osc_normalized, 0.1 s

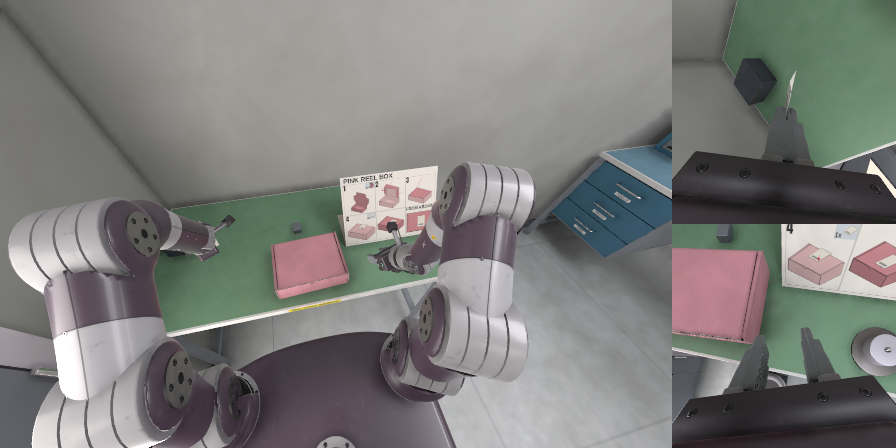R 383 -235 183, 59 20 -79, 33 -94 0, 40. L 497 306 244, 53 34 -77, -69 -36 -63, 0. Base. Head -12 50. Camera 17 -16 827, 63 -13 -77, -21 -98 0

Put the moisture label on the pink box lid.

[0.000, 0.000, 0.000, 0.000, 0.000, 0.000, 0.15, -0.046, -0.143, 0.002, 0.028, -0.042, -0.015, 1.00, 0.000, 0.000, 0.000, 0.000, 0.000]
